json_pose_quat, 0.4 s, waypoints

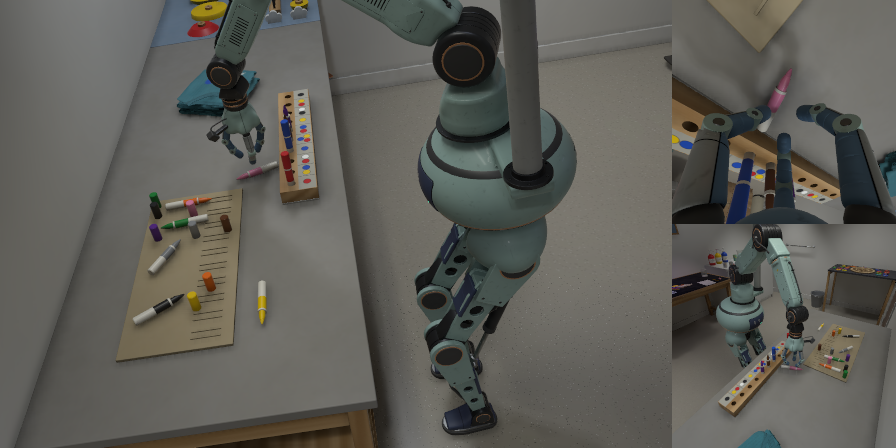R 490 -211 844, 1 -10 -100, 29 -95 10, 35, tips 0 -26 147, 22 12 147, -22 13 147. Base. Camera 226 1161 1720, 4 -77 -64, -99 5 -13
{"arm": {"position": [0.490, -0.211, 0.844], "rotation": [0.049, 0.988, 0.148, 0.000], "gripper": 0.035, "thumb": [0.000, -0.026, 0.147], "index": [0.022, 0.012, 0.147], "middle": [-0.022, 0.013, 0.147]}, "base": [0.000, 0.000, 0.000]}

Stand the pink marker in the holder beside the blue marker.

{"arm": {"position": [0.490, -0.211, 0.795], "rotation": [0.014, 0.980, 0.187, -0.060], "index": [0.022, 0.012, 0.146]}}
